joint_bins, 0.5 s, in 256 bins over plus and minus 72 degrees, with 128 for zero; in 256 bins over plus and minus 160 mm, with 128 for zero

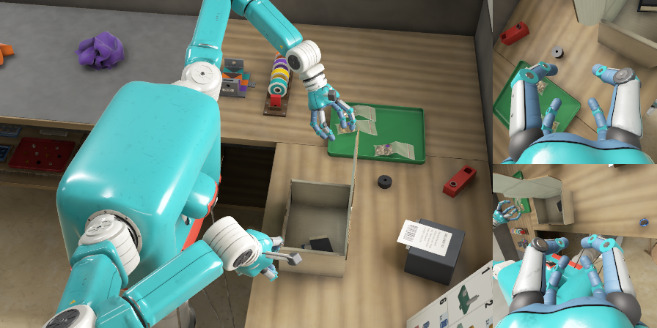R joints 115 96 -84 129 -44 62 9, 336 -205 314, 13 57 -81, -67 -55 -49, 30, tips 0 -22 123, 22 0 123, 0 21 123, -22 0 123. L joints 78 119 -91 135 -82 30 -68, 376 397 139, 53 -32 -78, -19 -95 25, 70, tips 0 41 123, 41 0 123, 0 -42 123, -41 0 123. Torso joints 419. Base. Camera 570 -1098 1454, -21 69 -69, 96 27 -1

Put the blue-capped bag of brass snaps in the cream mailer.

128 128 128 128 128 128 128 59 128 128 128 128 128 128 128 128 128 128 128 128 122 132 130 121 117 130 162 141 128 128 128 128 128 128 128 128 128 128 128 128 128 128 128 128
